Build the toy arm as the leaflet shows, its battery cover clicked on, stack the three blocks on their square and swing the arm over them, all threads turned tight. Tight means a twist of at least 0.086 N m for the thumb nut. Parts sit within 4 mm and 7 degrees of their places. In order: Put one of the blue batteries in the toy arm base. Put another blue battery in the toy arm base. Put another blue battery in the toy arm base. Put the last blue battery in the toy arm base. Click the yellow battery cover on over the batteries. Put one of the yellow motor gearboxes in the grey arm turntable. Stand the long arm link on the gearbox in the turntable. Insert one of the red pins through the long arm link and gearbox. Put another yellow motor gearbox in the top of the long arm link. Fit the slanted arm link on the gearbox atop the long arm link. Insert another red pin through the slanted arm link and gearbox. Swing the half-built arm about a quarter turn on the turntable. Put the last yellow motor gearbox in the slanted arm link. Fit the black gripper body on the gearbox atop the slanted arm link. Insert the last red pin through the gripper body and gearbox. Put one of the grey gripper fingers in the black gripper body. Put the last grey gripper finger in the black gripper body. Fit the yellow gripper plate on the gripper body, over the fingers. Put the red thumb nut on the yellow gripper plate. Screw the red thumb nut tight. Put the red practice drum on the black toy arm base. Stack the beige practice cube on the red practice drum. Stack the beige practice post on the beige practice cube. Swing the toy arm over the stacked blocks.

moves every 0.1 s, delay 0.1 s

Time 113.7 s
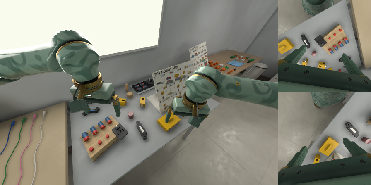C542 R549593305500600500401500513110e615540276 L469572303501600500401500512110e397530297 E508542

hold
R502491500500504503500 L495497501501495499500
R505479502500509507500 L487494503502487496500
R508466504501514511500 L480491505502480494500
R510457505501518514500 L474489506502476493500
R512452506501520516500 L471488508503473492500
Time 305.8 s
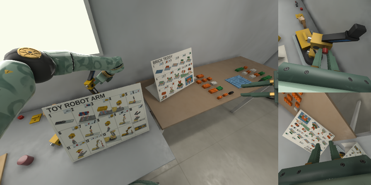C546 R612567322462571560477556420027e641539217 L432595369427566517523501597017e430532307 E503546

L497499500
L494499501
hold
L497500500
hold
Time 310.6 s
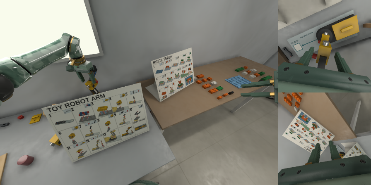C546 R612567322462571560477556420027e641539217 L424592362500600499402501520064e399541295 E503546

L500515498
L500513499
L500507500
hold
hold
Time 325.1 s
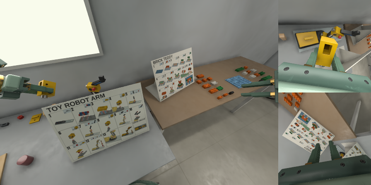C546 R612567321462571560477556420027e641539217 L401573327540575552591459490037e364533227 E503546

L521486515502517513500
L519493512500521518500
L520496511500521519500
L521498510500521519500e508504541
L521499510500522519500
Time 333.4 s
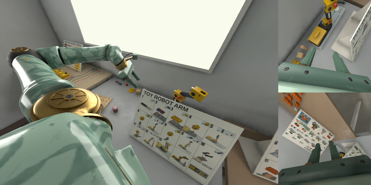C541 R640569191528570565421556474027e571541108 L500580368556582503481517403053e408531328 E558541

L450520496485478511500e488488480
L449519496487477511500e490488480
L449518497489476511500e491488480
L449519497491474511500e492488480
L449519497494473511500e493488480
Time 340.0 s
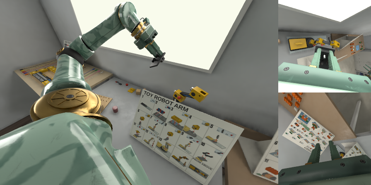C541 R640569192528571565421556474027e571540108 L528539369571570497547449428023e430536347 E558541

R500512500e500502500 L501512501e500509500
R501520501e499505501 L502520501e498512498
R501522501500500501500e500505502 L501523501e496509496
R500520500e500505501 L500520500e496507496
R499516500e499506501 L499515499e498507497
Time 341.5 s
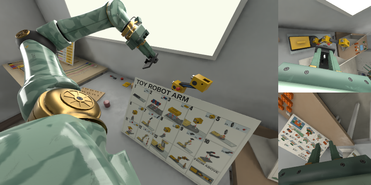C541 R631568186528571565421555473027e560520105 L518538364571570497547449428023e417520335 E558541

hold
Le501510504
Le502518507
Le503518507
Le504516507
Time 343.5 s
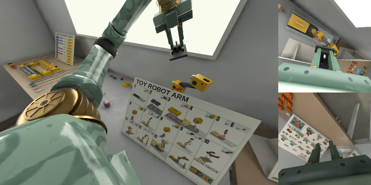C541 R631568186528571565421555473027e560520105 L543525348541591507590461478023e467528355 E558541

Re499500500 L538502474494478512500e543467484
L537503475494478512500e544467479
L535505475495478512500e542472476
L532507476495479511500e539476474
L530514478497480510500e537486475
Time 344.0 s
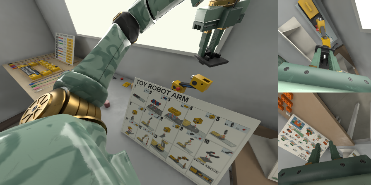C541 R631568186528571565421555473027e560520105 L563527334514599509596484522023e491509345 E558541

L528523480499481509500e537495477
L523525484500484508500e531502481
L515520489500488506500e522503486
L508513493500492503500e513503492
Le506503498
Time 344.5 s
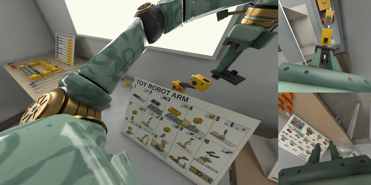C541 R631568186528571565421555473027e560520105 L575537326496599510586499550023e509505333 E558541

hold
hold
L498500501
L493502510499499500500
L489504518498498500500
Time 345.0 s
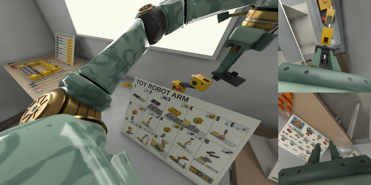C541 R631568186528571565421555473027e559520105 L575538326496599509586499552023e510506333 E558541

L491508515498499500500
L495511506
L498511501
L499509501
L499506501
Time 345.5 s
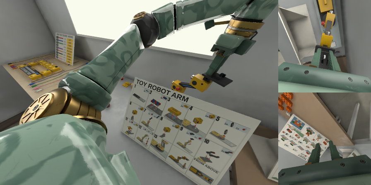C541 R631568186527571565421555473027e559520105 L572543331496600507585500553023e506510338 E558541

hold
hold
hold
hold
L499504500
L499509500
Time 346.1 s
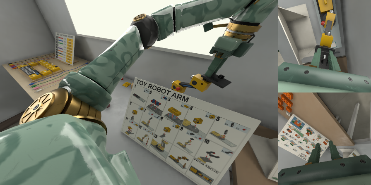C541 R631568186527571565421555473027e560520105 L572544331496600507585500553023e506511338 E558541

L499511501
L499509501
L499505500
hold
hold
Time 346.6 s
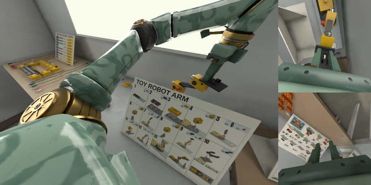C541 R631568186527571565421555473027e560520105 L572549332496600507585500553023e506514340 E558541

hold
L499502500
L499503500
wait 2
L499502501499500501517
hold
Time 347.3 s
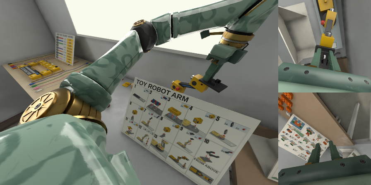C541 R631568186527571565421555473027e560520105 L572549331496600507585500553023e506514340 E558541

L499502501500500500500
hold
R499499500500500499500
hold
hold
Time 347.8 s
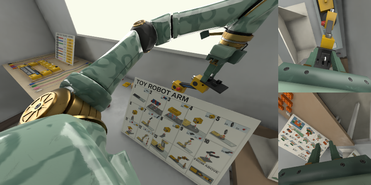C541 R631568186528571565421556473027e559520105 L572549332496600507585500553039e506515340 E558541

L500488500
L500476499
R500499500 L493474500499499499500
L485482504497499497500
L473499512494498495500
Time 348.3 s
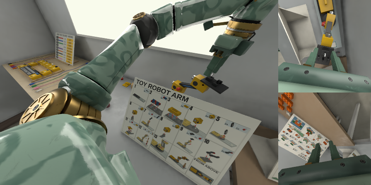C541 R631568186528571565421556473027e559520105 L571542332496600506585500553040e505510338 E558541

L463515517493497495500
L459522518492497495500
L459523517492497494500
L458523517492497494500
L458523518492497494500
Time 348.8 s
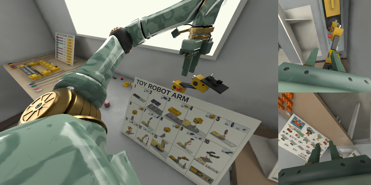C541 R631568186528571565421556473027e559520105 L552548340507600494582498557040e482521352 E558541

L458523518492497494500
L458523518492497494500
L459522518492497494500
L459522518492497494500
L459522518492497495500
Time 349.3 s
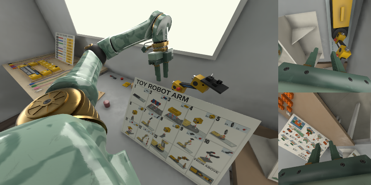C541 R631568186528571565421556473027e559520105 L529561350520596480578497562040e451535354 E558541

L459521518492497495500
L459521518492497494500
L459521518492497494500
L459522518492497494500
L459522518493497494500
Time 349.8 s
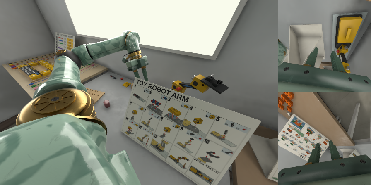C541 R631568186528571565421556473027e559520105 L506574360532589467574498567040e426538345 E558541

L459521518493497494500
L459521518493497494500
L460521518493497494500e489502491
L463519517493497495500
L471515514495498496500
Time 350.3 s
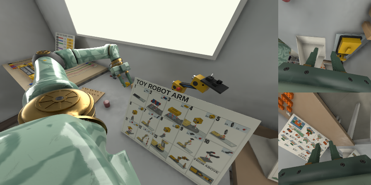C541 R631568186528571565421556473027e559520105 L484586370545579458570499571040e415537337 E558541

L480511509497499497500
L490505504498499499500
L497501501
hold
hold
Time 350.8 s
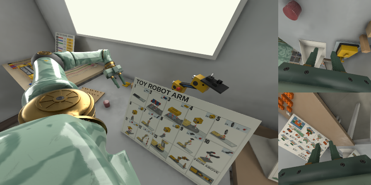C541 R631567186528571565421556473027e559520105 L474591374549574454568500573040e415537336 E558541

hold
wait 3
B500501503
B499504515
L500500501 B497508531
R498499501500500500500 B495512544
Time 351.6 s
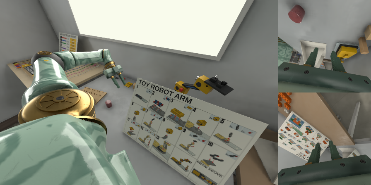C541 R631568186528571565421556473027e558520104 L474590374549574454568500573040e416537337 E558541

B494515556
R499499500 B494516564
B493517567
B493517566
B494516561
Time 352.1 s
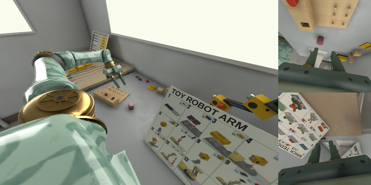C541 R631568185528571565421556473027e557520102 L474591374549574454568500573040e419537337 E558541

B495514553
B496510539
B497506524
B499503509
hold
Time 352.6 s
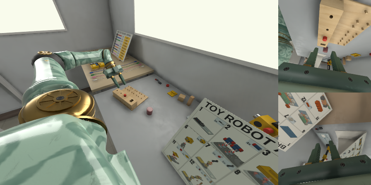C541 R631567185528571565421556473027e560520105 L475591374549574454568500573040e415537336 E558541

hold
hold
hold
E488500
E462502
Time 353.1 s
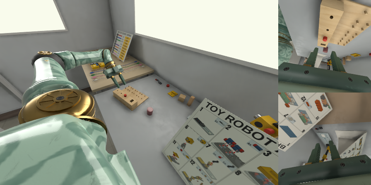C541 R631567185528571565421556473027e559520105 L475591374549574454568500573040e415537337 E558541

E428503
E399505
E386506
E390505
E413504
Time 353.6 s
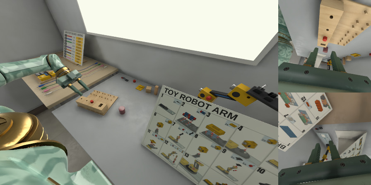C542 R637567245497571571440556442027e607519142 L415590348564574480530500595040e377536288 E532542

E447502
hold
hold
hold
hold
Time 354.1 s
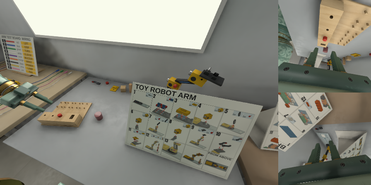C542 R629567277480571568456556429027e625519170 L388590324567574496506500600040e367536256 E518542

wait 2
L503510498500500500496
L506521497
L507526497
L507525497501499500500
L508520497
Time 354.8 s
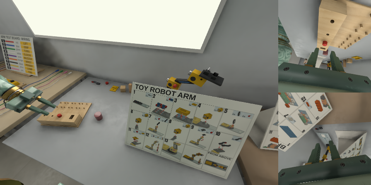C542 R629567277480571568456556429027e625519170 L391598323567574496506500600036e367537257 E518542

L508516497
L508512498
L508509499
L505506499
hold
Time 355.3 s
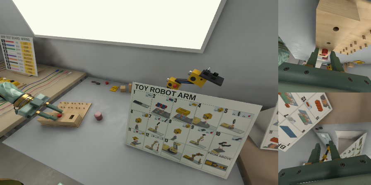C542 R629567277480571568456556429027e625519170 L395606322567574497505499600036e367537257 E518542

hold
L502501500
L503499500
hold
hold
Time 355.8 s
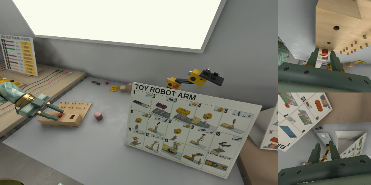C542 R629567277480571568456556429027e625519170 L396606322567574497505499600036e367537257 E518542

hold
hold
hold
L499499500
L498499499
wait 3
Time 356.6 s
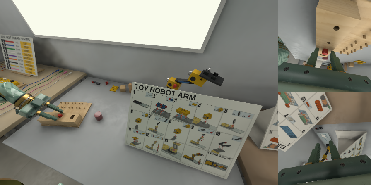C542 R629567277480571568456556429027e625519170 L396606322567574497505499600036e367537257 E518542

hold
L501499500
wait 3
L500500499500500500497
hold
L500500500500500500497
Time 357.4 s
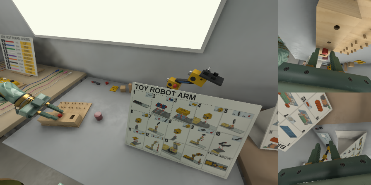C542 R629567277480571568456556429027e625519170 L396606322567574497505499600033e367537257 E518542

hold
L500500500500500500497
hold
L500499499500500500497
hold
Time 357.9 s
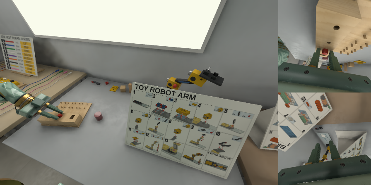C542 R629567277480571568456556429027e625519170 L396606322567574497505499600024e367537257 E518542

L500500500500500500497
L500500500
L500499500500500500497
L500499499
L500500499500500500497
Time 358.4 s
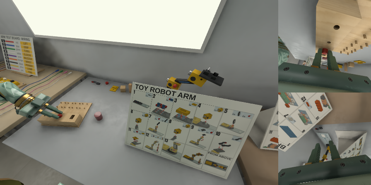C542 R629567277480571568456556429027e625519170 L396606322567574497505500600018e367537257 E518542

hold
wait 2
L500494500
L500483500
L500474500e499498491
L501471499e499498491
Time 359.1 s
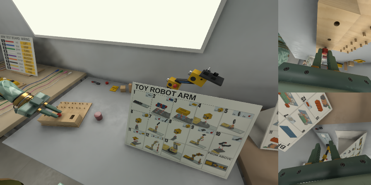C542 R629567277480571568456556429027e625519170 L396602322567574497505500600016e367537256 E518542

L505467500504503501500e498498489
L512461500510507501500
L516457500514510501500
L519454501516512502500
L520452501517512502500
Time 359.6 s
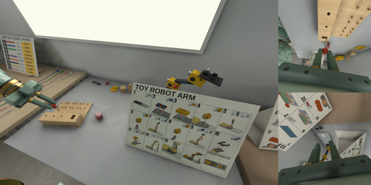C542 R629568278480570568456556429027e626519170 L400584322565576501514486598016e366536250 E518542

L520451500517512502500e500502496
L521450500517512502500
L521451501517512501500
L524453501517512501500
L529456501518513502500
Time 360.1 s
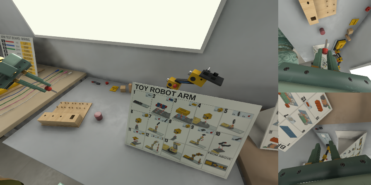C542 R629567277480571568456556429027e625519170 L410559322563577511535460585016e366535248 E518542

L536464500518514503500
L543474500517514506500e504502527
L548483500517514507500e505503530
L551492499516513507500
L552497498515513507500
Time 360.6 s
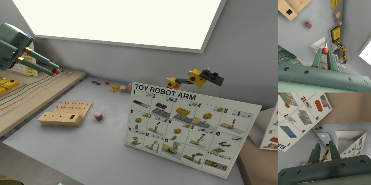C542 R629567277480571568456556429027e625519170 L433539322559578522560440553016e367535259 E518542

L552499499515513507500
L552500499515512507500
L553500499515512508500
L553500499515512508500
L552500499514512507500e534491546
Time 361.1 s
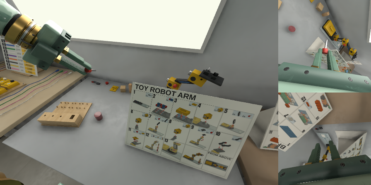C542 R629567277480571568456556429027e625519170 L462538322552579531578441518016e376534283 E518542

L553499499514512507500e538487543
L553499499515512507500
L552500499515512507500
L553500499515513508500
L553499499515513508500
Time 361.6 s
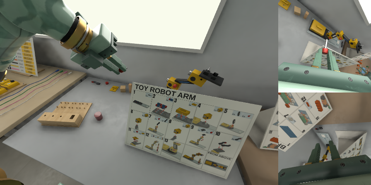C542 R629567277480571568456556429027e625519170 L488538322549577540586451488016e399527306 E518542

L553499499515512508500
L553501499515512508500
L553504499516513508500
L551508499515513508500
L550512499514511510500
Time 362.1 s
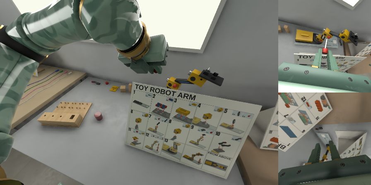C542 R629567277480571568456556429027e625519170 L520538321548571551585477453016e428517317 E518542

L548516499513510511500
L545520499512510511500
L537520500511509510500
L527515500509506507500
L516510500505504504500
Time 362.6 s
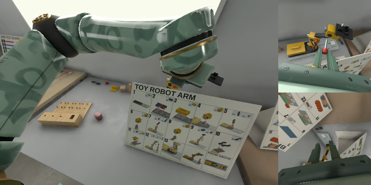C542 R629567277480571568456556429027e625519170 L546547321544568559576507435016e454513316 E518542

L507504501502502502500
hold
L499500500
hold
L504504498500499499500
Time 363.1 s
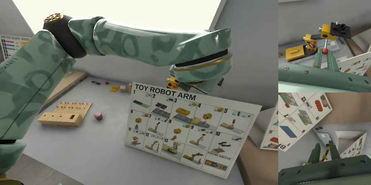C542 R629567277480571568456556429027e625519170 L550550321544567560573513433016e459513315 E518542

L512510496500498499500e514501497
L517512497500498499500e517496494
L517508503e516497494
L514504507e511501497
L509501508
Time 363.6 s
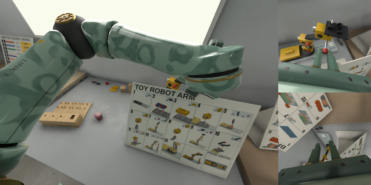C542 R629567277480571568456556429027e625519170 L557554321543566562575512435016e466512313 E518542

L507499508
L506498507
L504499504
L502500502
hold
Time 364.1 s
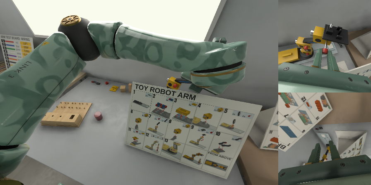C542 R629567277480571568456556429027e625519170 L561554325543566561575512435016e468513313 E518542

hold
hold
L502499502
L504499504
L504499505
L504499505
